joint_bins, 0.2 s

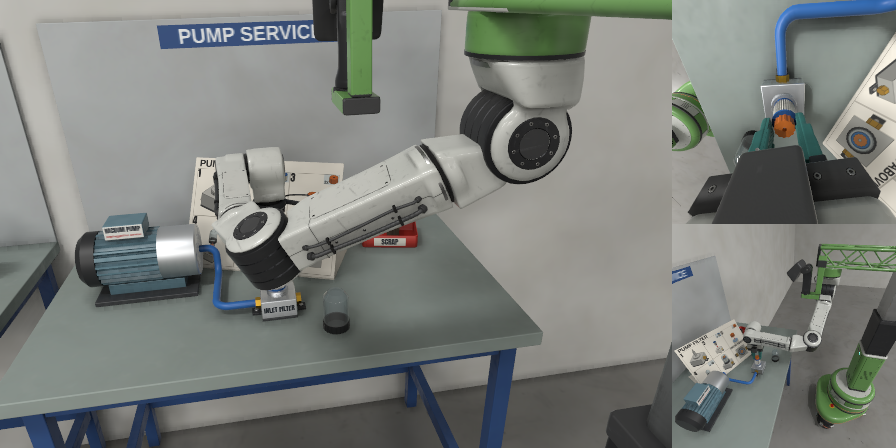R joints -88 64 82 88 -63 -96 -94, 711 321 977, 0 0 -100, 99 14 0, 33. Torso joints 541. Base. Camera -266 331 1508, 90 -14 -42, -16 -99 -3

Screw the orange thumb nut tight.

129 122 120 130 135 121 51 90 127 128 128 128
